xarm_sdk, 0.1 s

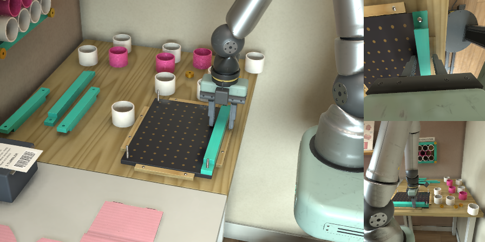R 340 -65 29, -1 0 -100, -100 0 1, 39. Camera 203 1015 747, 18 -81 -55, -97 -23 3
arm.set_servo_cartesian([340.3, -64.5, 28.6, 179.7, 0.1, -89.8])
arm.set_gripper_position(303)

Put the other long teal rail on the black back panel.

arm.set_servo_cartesian([340.3, -64.6, 35.1, 179.7, 0.2, -89.8])
